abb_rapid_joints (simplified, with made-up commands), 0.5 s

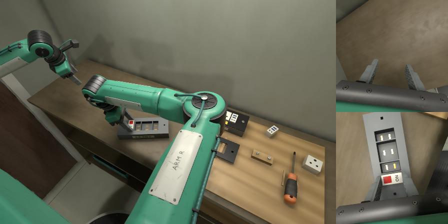R joints 87 -1 -97 94 -102 101 155, 498 82 53, 17 -30 -94, -87 -49 0, 44. L joints 57 68 -47 117 67 -96 4, 558 408 147, 33 10 -94, -55 -79 -28, 61. Torso joints 581. Base. Camera 195 -292 635, 56 34 -76, 48 -88 -4
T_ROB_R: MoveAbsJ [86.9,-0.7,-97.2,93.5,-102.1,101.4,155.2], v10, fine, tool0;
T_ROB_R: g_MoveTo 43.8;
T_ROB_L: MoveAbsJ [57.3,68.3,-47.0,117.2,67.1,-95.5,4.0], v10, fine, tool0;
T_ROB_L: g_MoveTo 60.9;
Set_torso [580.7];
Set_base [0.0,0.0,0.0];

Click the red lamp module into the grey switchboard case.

T_ROB_R: MoveAbsJ [86.9,-0.6,-97.0,93.4,-101.6,101.4,154.9], v10, fine, tool0;
T_ROB_R: g_MoveTo 55.8;
T_ROB_L: MoveAbsJ [57.2,68.3,-47.0,117.2,67.0,-95.5,4.0], v10, fine, tool0;
